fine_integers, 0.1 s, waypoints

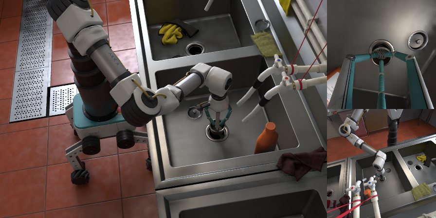R 502 -338 51, 0 -1 -100, 28 96 -1, 20, tips 0 -17 199, 14 7 199, -13 7 199. Base. Camera 243 -1225 1441, 3 59 -81, 98 -16 -8
50202,-33804,5143,4514,31064,-106,1959,0,-1718,19906,1446,692,19860,-1348,739,19880,0,0,0

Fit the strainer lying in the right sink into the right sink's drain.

50202,-33804,5143,4421,31113,-82,8801,0,-4173,20282,4303,3095,20264,-4892,2899,20281,-2,16,0
